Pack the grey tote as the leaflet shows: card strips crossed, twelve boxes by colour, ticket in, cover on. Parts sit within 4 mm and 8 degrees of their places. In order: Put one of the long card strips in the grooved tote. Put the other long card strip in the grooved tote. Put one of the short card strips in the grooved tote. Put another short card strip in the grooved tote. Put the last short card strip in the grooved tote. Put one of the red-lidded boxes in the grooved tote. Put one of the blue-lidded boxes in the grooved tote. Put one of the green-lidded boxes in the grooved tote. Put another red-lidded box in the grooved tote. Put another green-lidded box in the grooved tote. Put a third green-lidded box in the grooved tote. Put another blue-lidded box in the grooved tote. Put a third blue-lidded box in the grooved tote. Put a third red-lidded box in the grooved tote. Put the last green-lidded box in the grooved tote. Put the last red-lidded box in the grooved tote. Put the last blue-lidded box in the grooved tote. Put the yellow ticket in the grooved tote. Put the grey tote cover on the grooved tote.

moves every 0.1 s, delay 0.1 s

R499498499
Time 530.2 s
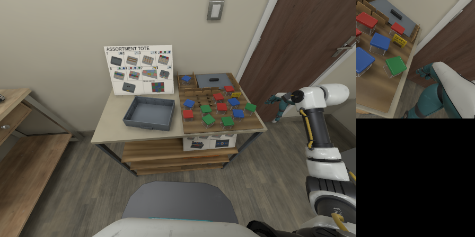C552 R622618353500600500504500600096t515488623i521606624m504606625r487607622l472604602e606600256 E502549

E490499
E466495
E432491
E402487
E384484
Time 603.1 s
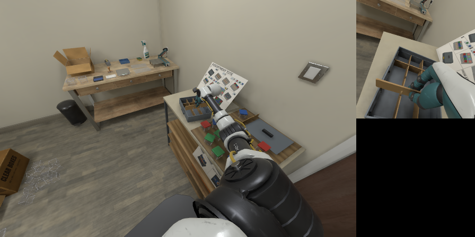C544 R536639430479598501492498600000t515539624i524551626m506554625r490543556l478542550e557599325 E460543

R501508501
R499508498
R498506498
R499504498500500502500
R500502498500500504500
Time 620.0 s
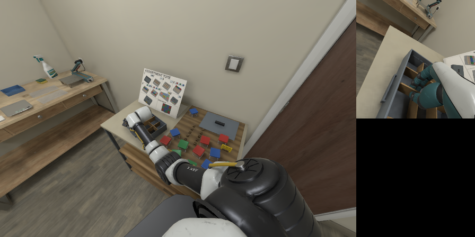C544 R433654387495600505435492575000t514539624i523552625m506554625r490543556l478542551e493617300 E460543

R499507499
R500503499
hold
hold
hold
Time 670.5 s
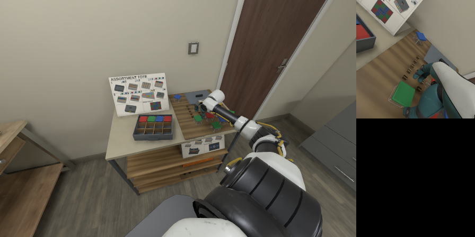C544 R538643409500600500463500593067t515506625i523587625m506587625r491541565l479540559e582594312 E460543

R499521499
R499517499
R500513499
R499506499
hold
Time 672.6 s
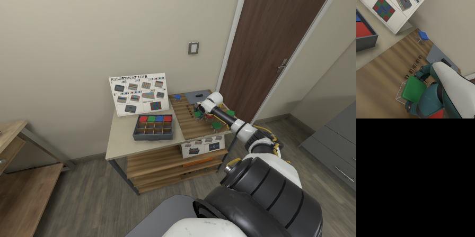C544 R537643409500600501463500593046t515517624i524577625m506578625r490541560l479540554e580596312 E460543

R457490487500510499500t501501500i500498500m500501500r500501499l500501499
R452496486500511499500r500501500l500500501
R452498486500511498500t500503500i499497500r500500502
R453499486500511498500t500506499i499496499m500498500r500500501
R454499487500511498500t500507499i499495499r499501499l500501499
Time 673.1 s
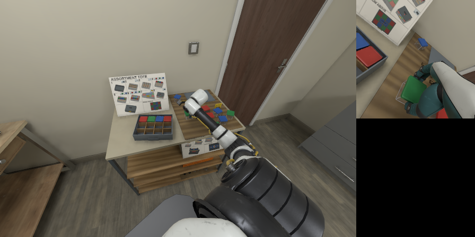C544 R517637403502600500480500598048t515515624i524577626m506579625r490541559l478541553e560613312 E460543

R454499486500511499500t501507499l500501498
R453499485501511498500t501508499i500494499m500496499r500501498
R452499485501511498500m500496500r500501498
R455499486500511498500t501507500m500497500
R463499489500509498500t501506500i500495500m500498500
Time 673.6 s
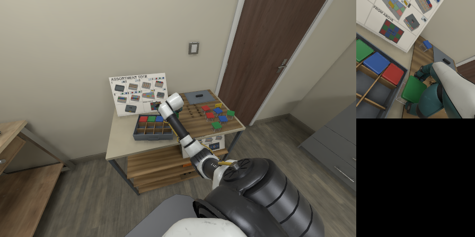C544 R492637396505600500501500600046t515516624i524577625m506577625r490543557l478541552e524623307 E460543

R476498492501506499500i500496500
R490498496t500505500m500499500r500499501l501500501
Rt500503500i499497500m500500499r500499502l501499502
Rm500501500r500499503l501499503
Rt501502500i500498500r500499503l500499503
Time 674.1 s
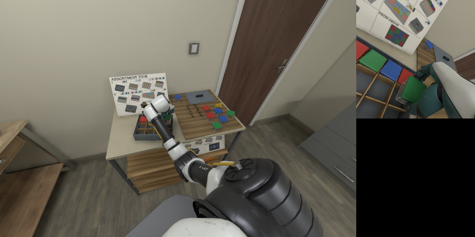C544 R482637393506600500510499599047t515515625i524577625m506578625r490542558l479541553e511622304 E460543

Rt501503499r500499503
R499499498i500497500m500499500
R501502498500501503500t500504500
R503506498501501507500t500505500i499496500m500498500
R503513498501501507500t500506500i499496499r500501499l501500499
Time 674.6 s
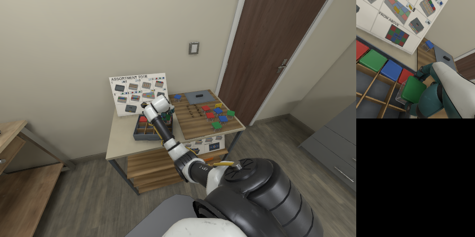C544 R482638393504600500511499599048t515515624i524577626m506578625r490541562l478540555e511623304 E460543

R501519498r500501498
R500519498t501504500r500500499
R499516498t501503500i500497500m500499500
R498511498500500498500r500500501l500500501
R498507498499500495500r500500502
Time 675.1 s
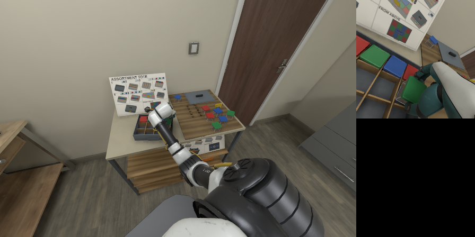C544 R482647393498600501512499599047t515515625i524577625m506578625r490541560l479540555e516626301 E460543

R498503498t500503500l500500502
Rt500502500m500500499
Rr500499501
Ri500498500r500499501l500499501
Rt500504499i499497499m500499500
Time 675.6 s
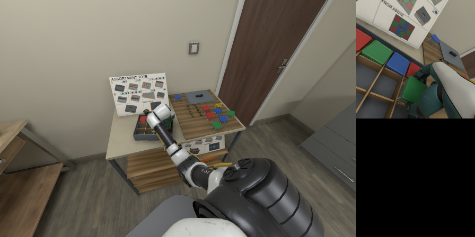C544 R482650392503600500511500599048t515515625i524577626m506578625r490541563l479540557e514625300 E460543

Rt501505499i499496499m500498500l501500500
Rt500502500i500498500m500499500l500500499
Rt500499501i500500501m500501500
Rt500497501i500502501m500503500
Rt500496500i500504500m500505500
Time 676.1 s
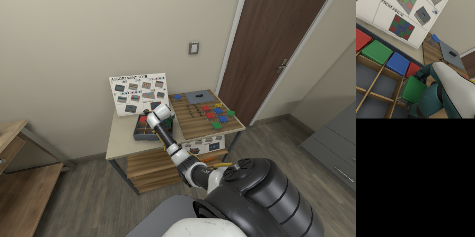C544 R482650392503600500511500599048t514515625i524577626m506578625r490540563l478539557e514625300 E460543

Rt500496500i500505500
Rm500501500
Ri500502500
Ri500502500l500500501
R500494499i500503500
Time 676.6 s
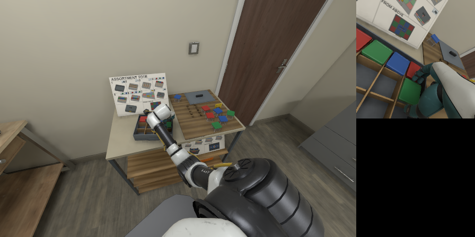C544 R482650392503600500512500599057t514510625i524582626m506582625r490540563l478539556e514625300 E460543

R500485499
R500478498i500501499m500501500r500500501l501500501
R500475498t501500499r500500502l501500502
R500480498r500500502
R499488499
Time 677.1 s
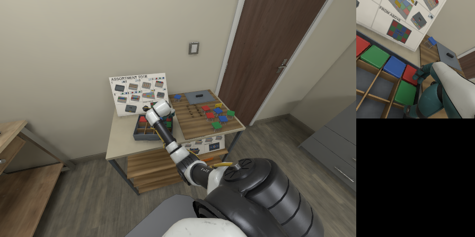C544 R482643392503600500512500599059t515510625i524584625m506583625r490540564l479539558e513624302 E460543

Ri500499500r500500501
hold
hold
R512498498500505500500t500496500i500504500m500505500
R525497498500510500500
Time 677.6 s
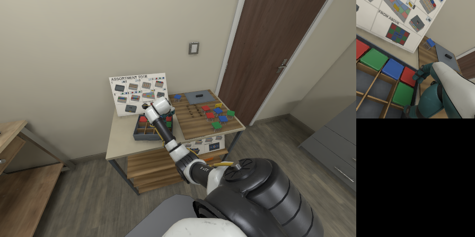C544 R482640392503600500512500599059t515510624i524583625m506583625r490540566l479539559e512623303 E460543

R538497498500514500500
R547496498500517500500
R551496498500519500500i500501500
R551496498501520500500
R550496498501520500500
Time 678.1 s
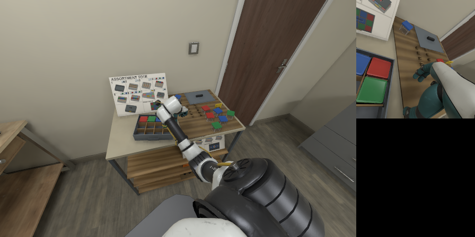C544 R504639392502600499540500591067t515506624i524587625m506588625r490540566l479539559e526625305 E460543

R550496498500519500500
R550496498500519500500
R550496498500520500500
R550496498500520500500
R551496498500519500500
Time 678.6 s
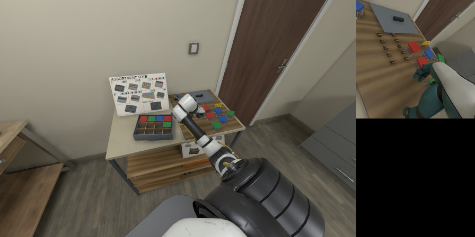C544 R531638391501600499570500571067t515506624i524588625m506588625r490540566l479539559e548621308 E460543

R551496498500519500500
R551495498500520500500
R550495499501519500500
R547496498501518500500
R539496498500516500500
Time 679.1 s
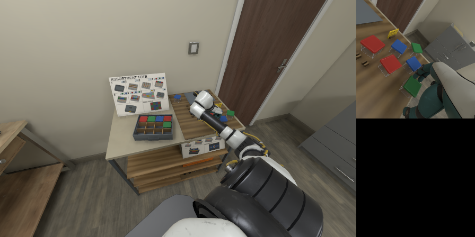C544 R557637391500600500590500543067t515506624i524588625m506588625r490540566l479539559e572606310 E460543

R529496499500512500500
R515497499500506499500
hold
hold
R499499499500500500500
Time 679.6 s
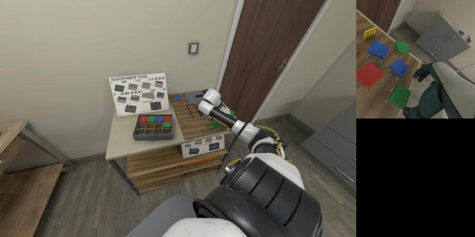C544 R568637391501600500596499529067t515506624i524588625m506588625r490540566l479539559e582595311 E460543

hold
hold
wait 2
R499498500
hold
hold
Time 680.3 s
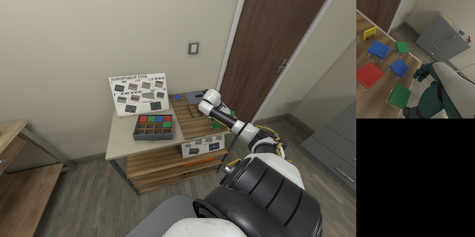C544 R568637391500600500596500529067t515506624i524588625m506588625r490540566l479539559e582596311 E460543

hold
R499507499
R499516500
R499523500
R498524500500499501500
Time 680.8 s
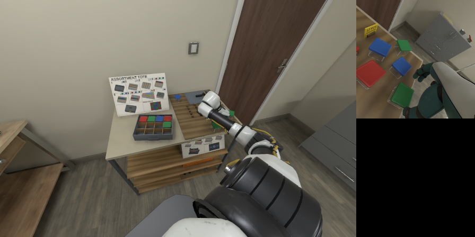C544 R568642391500600500596500529067t515506624i524588625m506588625r490540566l479539559e579599311 E460543

R498523499
R499520498
R500517498
R500513499
R499506499
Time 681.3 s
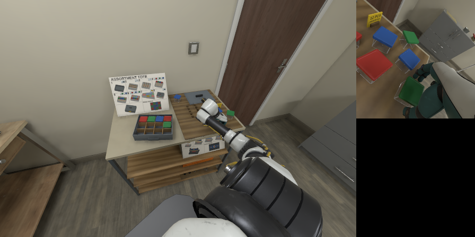C544 R568653391499600499595501530067t515506624i524588625m506588625r490540566l479539559e574607308 E460543

hold
hold
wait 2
Rt500506500i500494500m500494500
Rm500490500
Rt500506500i500494500m500495500
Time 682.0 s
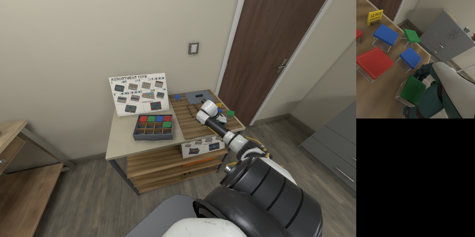C544 R567655391499600500595501530061t515509624i524584625m506584625r490540566l479539559e573608307 E460543

Rt500505500i500495500m500495500
Rt500504500i500495500
Rt500503500i500498500m500499500
Rt501517498i499492499m500493499r500500498l500500499
Rt502529494i499487498m499487497r500500497l500500497
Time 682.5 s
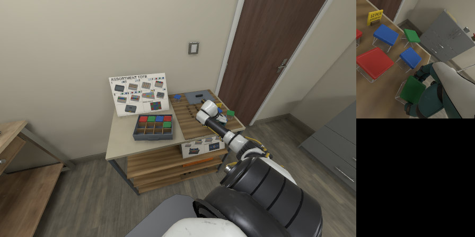C544 R567655391499600500595501530049t515514624i524578625m506578625r490540566l479539559e573608307 E460543

R500496500t502528494i499486498m499486497r500500497l501500497
R500486500t501522495i499487498m500488497r500500497
R499474499t501516497i499490499m500491498r500500497l501501498
R497464499t501511499i499493500m500493499r500500497l500500498
R492460499500498499500t501508499i500495499m500495499r500500497l500500498
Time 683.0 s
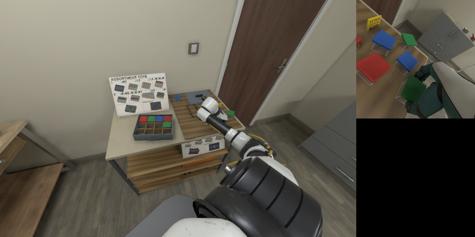C544 R567648391500600500595500530045t515517624i524577625m506577625r490540561l479540555e576605308 E460543

R476469500500494499500t500505500i500496500m500496500r500501497l500500498
R460482501500489500500t500504500i500497500m500497500l500501498
R448493502499486500500t500504500i500498500m500498500r499502499l500501499
R445497502499485499500t500504500r499501501l500501501
R445499502500485499500t500503500i500499500r500500503l500500502
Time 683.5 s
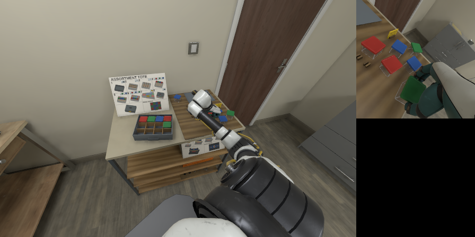C544 R550637392500600499589500546047t515515625i524577626m507577626r490542558l479540553e567609311 E460543

R446499501500485500500m500499500r500499503l500499503
R446500501500485500500t500502500r500499503
R446499501500485500500l501499502
R446499500500485499500r500500502l501500502
R446499500500485499500t501505499m500498499
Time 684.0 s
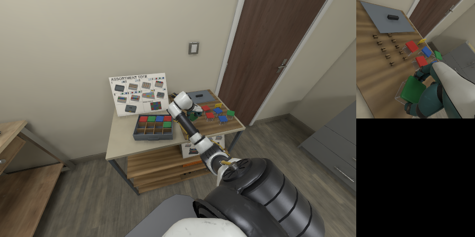C544 R522637393502600499573500568048t515514625i524578626m507577626r490541562l479539556e539620310 E460543

R446499500500486500500t501506499i499498499r500500499l500501499
R446498500500486500500
R446498499500486500500i500497500
R446499499500486500500t500507499i500496500m500496499r500501498l500500498
R446499498500487500500t500508499i500495500r500501497
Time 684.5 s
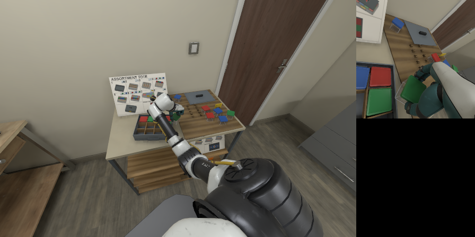C544 R493637394503600499553499585047t515516624i524578625m507577625r490541561l478540556e514621307 E460543

R446498498500487500500l501501498
R446498498500487500500t500506500r500501498l501501498
R447499498500487499500t501505500i499497500
R447499497501487499500t501505500m499497500
R446498497501487500500t501504500i500498500m499498500r500500501l500499501
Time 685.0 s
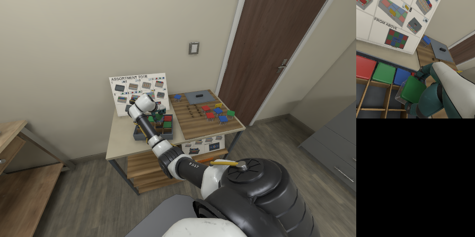C544 R465638394505600499531499595047t515515624i524577626m507577625r490542558l479541553e495615305 E460543

R447498496500488500500r500499502l500499502
R450498496500489500500t500503500i500499500m500499500r500499503l500499502
R458498496500491500500l500500502
R469498496500494500500t499503500r500500502
R484498497l501500502
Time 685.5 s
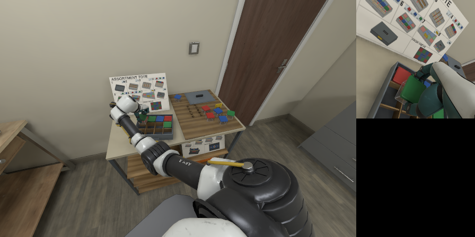C544 R440638392506600500512500599048t516515625i524578626m506577626r490541561l478540555e481604304 E460543

R495498498501499501500r500500502
hold
hold
hold
hold
R501503498500499503500
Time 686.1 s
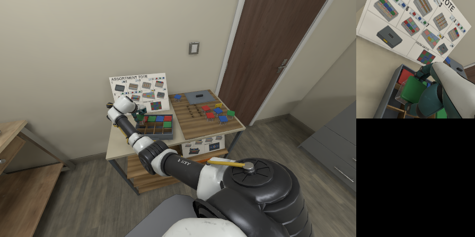C544 R437638392506600500510499599048t515515625i524578626m506577626r490541563l479540557e479603303 E460543

R503509497500499505500
R503515497500499504500
R501517498
R500517499500500500500
R500513499500500498500
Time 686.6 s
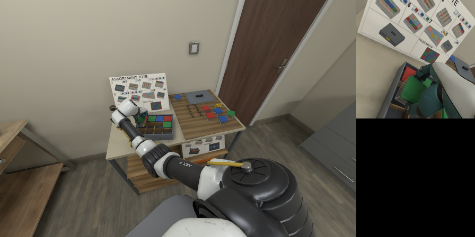C544 R438644392501600500509500600048t515515625i524578626m506577626r490541563l479540557e482606302 E460543

R498509498500500496500
R497506497499500495500
hold
hold
hold
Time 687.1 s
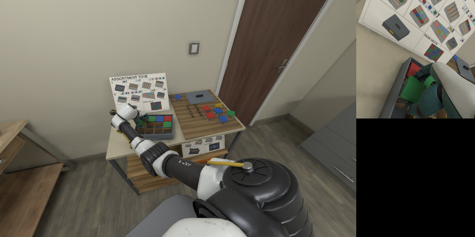C544 R437649391506600499509501600048t515515625i524578626m506577626r490541563l479540557e481605303 E460543

hold
hold
R501498498
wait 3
Rt501501500i500499500m500499500
Rt501500500i500499500m500499500
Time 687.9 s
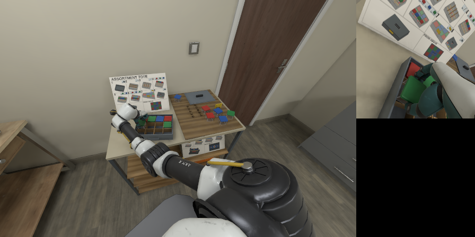C544 R437649391506600499509500600048t515515625i524578626m506577626r490541563l479540557e481605303 E460543

Rt500498500i500502500m500502500
Rt500496500i500505500m500505500
Rt500495500i500505500m500505500
Ri500504500m500504500
Rt500499500r500500501l500500501
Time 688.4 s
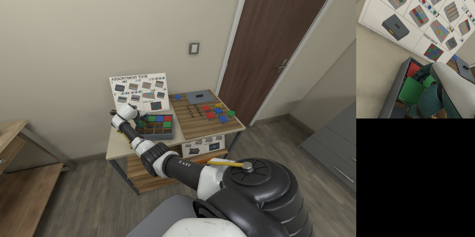C544 R437649391506600499509500600056t515511625i524582626m506582626r490541563l479540557e481605303 E460543

hold
R500493499r500500502l500500502
R500485499
R500479499r500499501l500499501
R500476498r500499501
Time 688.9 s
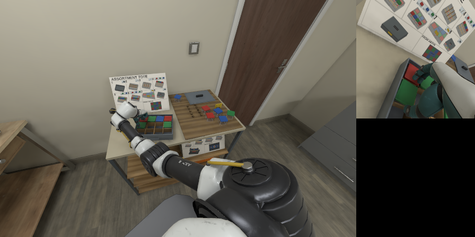C544 R438646391506600499509500600059t515510625i524584626m506583626r490541565l479540559e481605303 E460543

R500481498
R499489498
hold
hold
hold
R512498500500503500500t500496500i500504500m500505500
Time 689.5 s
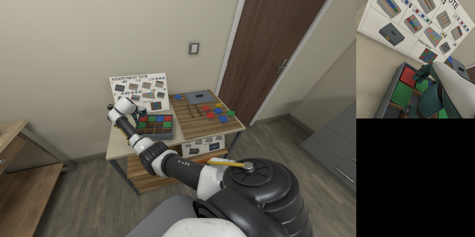C544 R437640391506600499509500600059t515510625i524584626m506583626r490540566l479539559e480604303 E460543

R526498502500507500500
R540498503500511500500
R549497504501513500500
R553497505501514500500
R553497505501515500500
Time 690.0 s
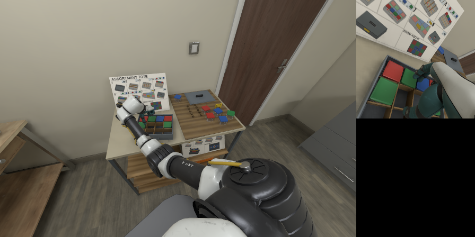C544 R453640393505600499523500597067t515506625i524587626m506588626r490540566l479539559e487610303 E460543

R552497504500515500500
R552497504500515500500
R553497505500515500500
R553497505501514500500
R553497505501514500500
